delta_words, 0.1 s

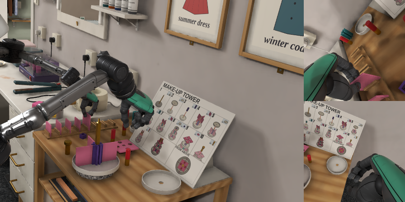R -13 401 970, -14 96 26, 88 0 48, 13, tips 15 33 125, 23 61 125, 7 61 126, -10 40 66, -22 39 59. L -220 617 1540, -14 97 20, -81 0 -59, 0, tips 15 -39 123, 24 -53 125, 6 -53 124, -10 -40 64, -21 -39 58. Base. Camera 1432, 4 32 95, 99 -11 0

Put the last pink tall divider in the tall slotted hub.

R right 0t500500500i500500500m500500500r500500501l500501500 L right 3 up 23 near 5 tipaway 0t502486494i498508497m500506497r500500498l501500498
